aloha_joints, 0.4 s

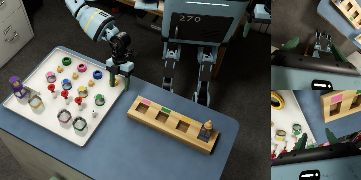R joints 118 80 -125 140 47 -62 -85, 370 -328 915, 41 2 -91, 36 92 18, 62. L joints 132 53 -71 134 127 -105 89, 273 207 1197, 0 0 -100, 0 -100 0, 110. Torso joints 469. Base. Camera 1186 -163 2019, -59 -7 -81, -12 99 0
[2.302, 0.917, -1.244, 2.334, 2.222, -1.831, 1.549, 1.00, 2.060, 1.395, -2.182, 2.441, 0.824, -1.084, -1.482, 0.57, 0.469, 0.000, 0.000, 0.000]

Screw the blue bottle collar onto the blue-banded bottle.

[2.302, 0.916, -1.245, 2.334, 2.221, -1.832, 1.549, 1.00, 2.064, 1.594, -2.161, 2.368, 1.140, -1.209, -1.728, 0.57, 0.469, 0.000, 0.000, 0.000]
